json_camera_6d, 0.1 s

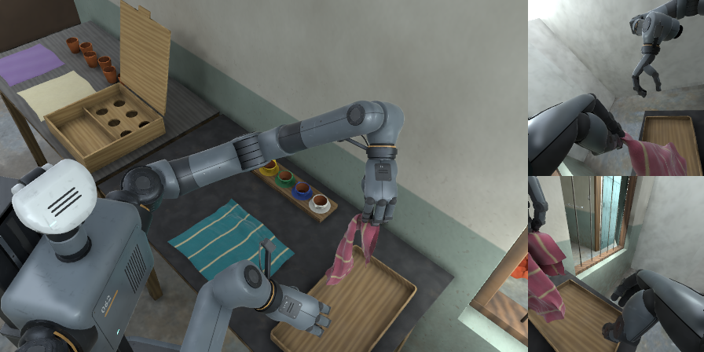R 96 282 946, 22 31 93, 86 38 -33, 40, tips 17 18 124, 26 75 125, 6 75 125, -15 76 121. L 234 93 978, -1 78 62, 3 -62 78, 0, tips 12 -38 124, 23 -46 124, 6 -51 126, -13 -48 121. Base. Camera 1945, 0 -68 -73
{"right": {"position": [0.096, 0.282, 0.946], "rotation": [0.458, -0.871, 0.180, 0.862, 0.385, -0.331], "gripper": 0.040, "thumb": [0.017, 0.018, 0.124], "index": [0.026, 0.075, 0.125], "middle": [0.006, 0.075, 0.125], "ring": [-0.015, 0.076, 0.121]}, "left": {"position": [0.234, 0.093, 0.978], "rotation": [-0.999, -0.027, 0.023, 0.034, -0.620, 0.784], "gripper": 0.000, "thumb": [0.012, -0.038, 0.124], "index": [0.023, -0.046, 0.124], "middle": [0.006, -0.051, 0.126], "ring": [-0.013, -0.048, 0.121]}, "base": [0.000, 0.000, 0.000]}

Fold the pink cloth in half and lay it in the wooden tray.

{"right": {"position": [0.122, 0.269, 0.954], "rotation": [0.376, -0.925, 0.059, 0.892, 0.345, -0.291], "gripper": 0.034, "thumb": [0.017, 0.024, 0.123], "index": [0.026, 0.072, 0.124], "middle": [0.006, 0.074, 0.124], "ring": [-0.015, 0.074, 0.121]}, "left": {"position": [0.234, 0.094, 0.977], "rotation": [-0.996, -0.065, 0.058, 0.086, -0.618, 0.782], "gripper": 0.000, "thumb": [0.024, -0.083, 0.098], "index": [0.022, -0.023, 0.110], "middle": [0.006, -0.034, 0.117], "ring": [-0.013, -0.049, 0.121]}, "base": [0.000, 0.000, 0.000]}
